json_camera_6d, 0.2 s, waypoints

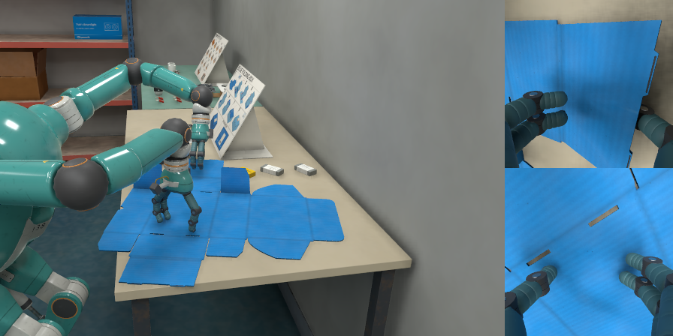R -189 135 1166, -4 92 38, -85 -23 47, 75, tips 0 -46 145, 12 50 146, -12 43 146. L -175 3 1498, -5 100 4, 2 -4 100, 43, tips 0 31 129, 12 -30 131, -12 -30 131. Base. Camera 591, 3 -92 -38
{"right": {"position": [-0.189, 0.135, 1.166], "rotation": [-0.520, 0.309, -0.797, -0.853, -0.230, 0.468], "gripper": 0.075, "thumb": [0.000, -0.046, 0.145], "index": [0.012, 0.050, 0.146], "middle": [-0.012, 0.043, 0.146]}, "left": {"position": [-0.175, 0.003, 1.498], "rotation": [-0.999, -0.049, 0.016, 0.018, -0.038, 0.999], "gripper": 0.043, "thumb": [0.000, 0.031, 0.129], "index": [0.012, -0.030, 0.131], "middle": [-0.012, -0.030, 0.131]}, "base": [0.000, 0.000, 0.000]}

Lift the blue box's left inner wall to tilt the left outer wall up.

{"right": {"position": [-0.190, 0.148, 1.170], "rotation": [-0.522, 0.297, -0.800, -0.852, -0.219, 0.475], "gripper": 0.059, "thumb": [0.000, -0.039, 0.145], "index": [0.012, 0.044, 0.146], "middle": [-0.012, 0.039, 0.146]}, "left": {"position": [-0.173, -0.015, 1.478], "rotation": [-0.999, -0.046, 0.016, 0.017, -0.028, 0.999], "gripper": 0.043, "thumb": [0.000, 0.030, 0.130], "index": [0.012, -0.030, 0.131], "middle": [-0.012, -0.030, 0.131]}, "base": [0.000, 0.000, 0.000]}
